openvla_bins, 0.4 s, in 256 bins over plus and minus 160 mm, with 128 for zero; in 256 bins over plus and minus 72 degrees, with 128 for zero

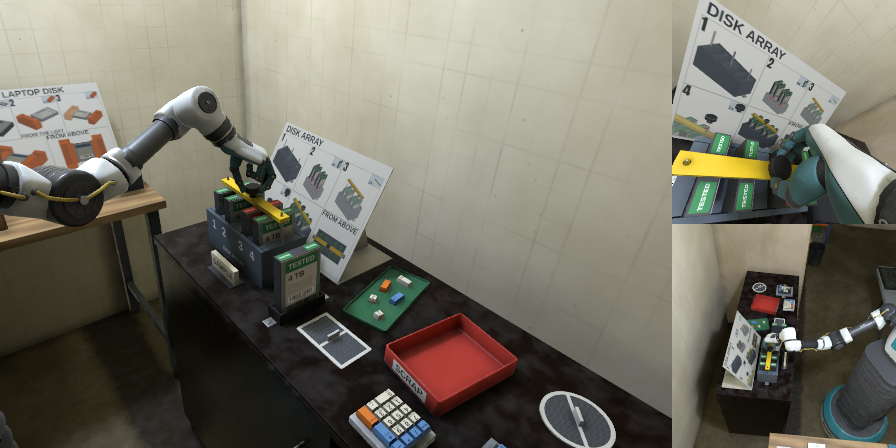R -199 -87 1049, -6 87 48, 96 -9 28, 27, tips 16 28 124, 23 71 125, 6 69 124, -10 42 56, -22 42 51. Base. Camera 638, 6 -87 -48

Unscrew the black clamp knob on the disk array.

129 128 128 132 65 93 31 128 129 128 128 127 128 128 128 128 128 128 128 128 128 128 128 128 128
